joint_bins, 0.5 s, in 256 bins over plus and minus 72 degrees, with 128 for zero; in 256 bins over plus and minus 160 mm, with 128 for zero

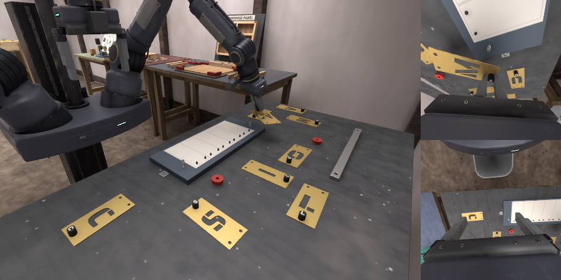R joints -38 17 -3 99 -16 76 40, 373 -58 279, 0 0 -100, 0 100 0, 110. L joints -3 40 -28 89 -35 35 73, 539 436 90, 18 39 -90, -91 42 -1, 14. Torso joints 542. Base. Camera 880 -293 372, -55 68 -48, 78 63 0

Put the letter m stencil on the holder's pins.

128 128 128 128 128 128 128 255 96 131 110 151 139 143 193 0 128 128 128 128
